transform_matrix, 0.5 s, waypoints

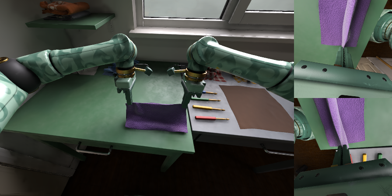R 516 -130 849, -24 5 -97, 97 0 -24, 2. L 513 109 849, -25 -3 -97, -97 2 25, 2. Base. Head 5 48. Camera 226 7 1198, 67 6 -74, 9 -100 0
right matrix: 0.011 0.970 -0.244 0.516 0.999 0.000 0.047 -0.130 0.045 -0.244 -0.969 0.849; gripper: 0.002
left matrix: -0.010 -0.969 -0.248 0.513 -0.999 0.019 -0.032 0.109 0.036 0.248 -0.968 0.849; gripper: 0.002
base: 0.000 0.000 0.000
head: 0.086 0.836

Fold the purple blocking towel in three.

right matrix: 0.012 0.926 -0.378 0.549 0.999 0.007 0.049 -0.131 0.047 -0.378 -0.924 0.817; gripper: 0.000
left matrix: -0.004 -0.921 -0.389 0.545 -0.999 0.017 -0.031 0.109 0.035 0.389 -0.921 0.819; gripper: 0.000
